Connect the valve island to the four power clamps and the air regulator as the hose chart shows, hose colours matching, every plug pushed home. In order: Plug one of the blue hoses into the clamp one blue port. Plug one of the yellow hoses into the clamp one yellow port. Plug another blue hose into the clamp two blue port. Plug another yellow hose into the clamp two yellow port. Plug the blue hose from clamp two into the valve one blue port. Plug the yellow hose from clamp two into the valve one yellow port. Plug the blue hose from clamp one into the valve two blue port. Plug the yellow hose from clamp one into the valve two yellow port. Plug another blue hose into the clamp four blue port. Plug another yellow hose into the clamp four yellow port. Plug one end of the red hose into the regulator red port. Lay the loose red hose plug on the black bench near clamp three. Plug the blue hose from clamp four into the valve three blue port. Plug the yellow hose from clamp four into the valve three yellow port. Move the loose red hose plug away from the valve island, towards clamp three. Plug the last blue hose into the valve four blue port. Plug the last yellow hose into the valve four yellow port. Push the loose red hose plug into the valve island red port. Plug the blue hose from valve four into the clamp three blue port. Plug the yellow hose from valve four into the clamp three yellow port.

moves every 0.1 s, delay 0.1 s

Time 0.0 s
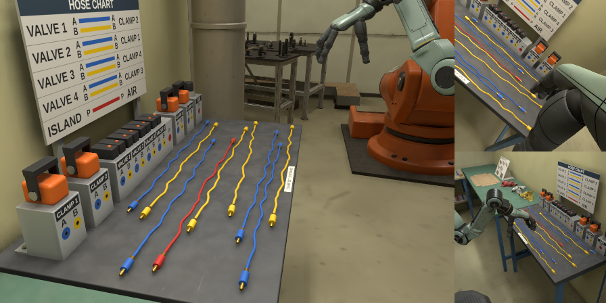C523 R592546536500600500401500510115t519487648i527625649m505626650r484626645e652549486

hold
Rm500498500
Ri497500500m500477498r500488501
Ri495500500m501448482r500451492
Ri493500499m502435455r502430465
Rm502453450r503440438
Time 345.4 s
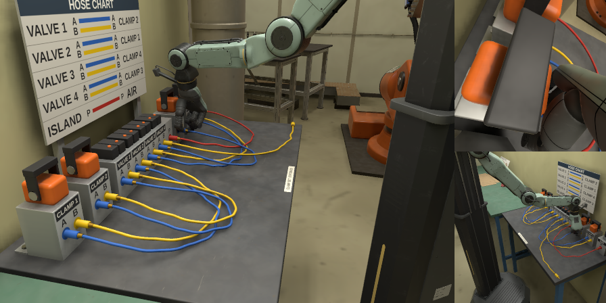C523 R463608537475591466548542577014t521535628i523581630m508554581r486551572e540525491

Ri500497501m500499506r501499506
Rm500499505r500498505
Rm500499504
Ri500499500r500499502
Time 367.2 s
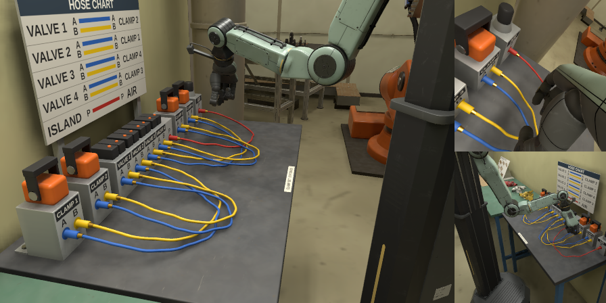C523 R492588548487597482523521595027t522524629i522588630m508553590r486548580e567541480

hold
hold
hold
hold
hold
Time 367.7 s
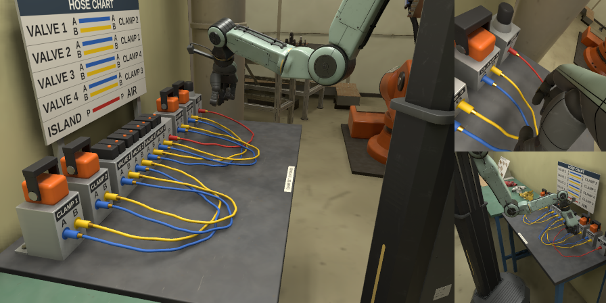C523 R492588547487597482523521595027t522524629i522588630m508553590r486548580e567541480

hold
hold
hold
hold
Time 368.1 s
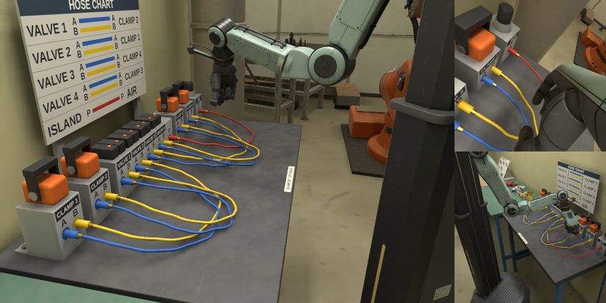C523 R492587547487597482523521595027t522524629i522588630m508553590r486548580e567541480

hold
hold
hold
hold
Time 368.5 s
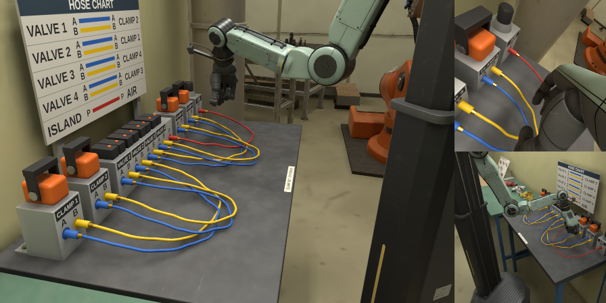C523 R492588547487597482523521595027t522524629i522588630m508553590r486548580e567541480

done
